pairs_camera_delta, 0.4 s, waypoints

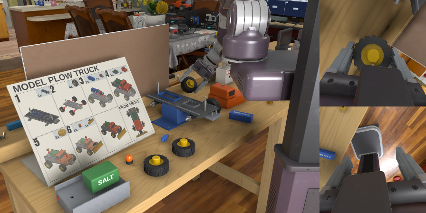R 578 -172 1134, 2 92 40, 100 0 -4, 94. L 137 -102 1355, -61 67 43, -77 -63 -10, 75. Base. Camera 1329, -2 -91 -40

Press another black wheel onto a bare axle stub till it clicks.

R: position x=+0 y=+0 z=+0 rotation rx=+0.1 ry=+0.0 rz=+0.0 | L: position x=-7 y=+1 z=-6 rotation rx=+8.2 ry=-14.7 rz=-4.5 grip=-10 | base forward=+0 left=+0 turn_left=+0.0
